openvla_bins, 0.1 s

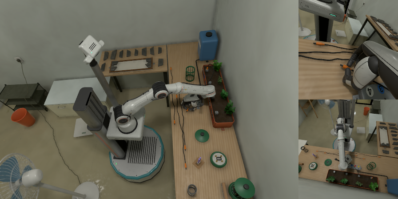R 342 91 1582, 3 72 69, -87 -32 37, 0, tips 25 53 154, 26 78 156, 10 62 95, -14 58 85, -30 58 76. Base. Camera 1402, -14 -56 -81

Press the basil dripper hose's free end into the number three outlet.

128 128 128 128 128 128 0 128 128 128 128 128 128 128 128 126 128 128 127 128 128 127 128 128 128
